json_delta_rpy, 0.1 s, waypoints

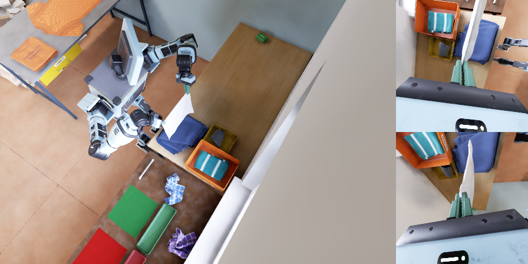R 490 -113 450, 22 48 -85, -97 1 -24, 3. L 493 135 451, 24 -29 -93, -97 -1 -24, 4. Base. Camera 1026 -486 1725, -24 31 -92, 84 55 -3

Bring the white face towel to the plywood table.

{"right": {"position": {"x": 0.1, "y": 0.1, "z": 0.1}, "rotation": {"roll": -0.3, "pitch": -0.1, "yaw": 0.2}, "grip": 0.02}, "left": {"position": {"x": 0.8, "y": 1.1, "z": -0.7}, "rotation": {"roll": 0.1, "pitch": 0.0, "yaw": -0.7}, "grip": 0.00}, "base": {"forward": 2.1, "left": 15.6, "turn_left": 0.0}}
